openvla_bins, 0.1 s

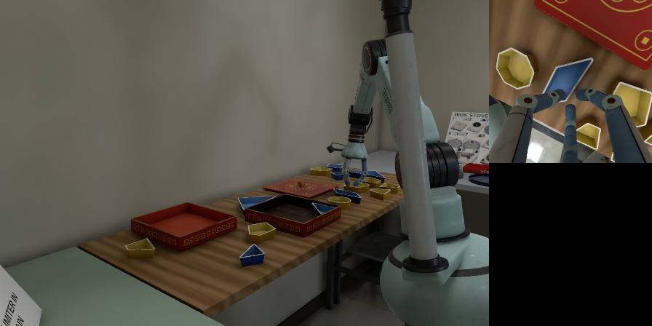R 399 71 1561, -11 99 8, 68 1 73, 20, tips 0 -18 146, 16 9 146, -15 9 147. Base. Camera 447, 0 -98 -20

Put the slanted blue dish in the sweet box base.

128 130 129 128 128 128 36 128 128 128 128 128 128 128 128 128 128 128 128
